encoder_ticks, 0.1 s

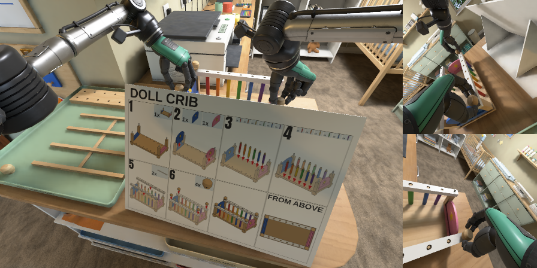R joints 120 19 -110 82 74 -91 108, 616 -97 156, -1 0 -100, 68 -73 -1, 26, tips 14 25 124, 23 67 125, 6 66 125, -10 43 56, -22 41 51. L joints 101 29 -82 41 120 -88 -80, 644 192 157, 2 0 -100, 6 100 0, 25, tips 16 -26 124, 24 -66 124, 6 -67 125, -10 -43 56, -22 -42 51. Torso joints 188. Base. Head 11 34. Camera 172 18 455, 68 16 -71, 19 -98 -4
3408,2268,801,2982,2890,1015,3272,26,14,25,124,23,67,125,6,66,125,-10,43,56,-22,41,51,3201,2374,1115,2518,3415,1043,1132,25,16,-26,124,24,-66,124,6,-67,125,-10,-43,56,-22,-42,51,188,0,0,2048,2178,2439

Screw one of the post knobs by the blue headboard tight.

3412,2373,813,3090,2838,1167,3055,30,14,23,124,23,69,125,6,68,125,-10,43,56,-21,41,51,3206,2391,1098,2545,3430,1072,1163,30,16,-24,124,23,-68,124,6,-69,125,-10,-43,56,-21,-41,51,188,0,0,2048,2177,2439
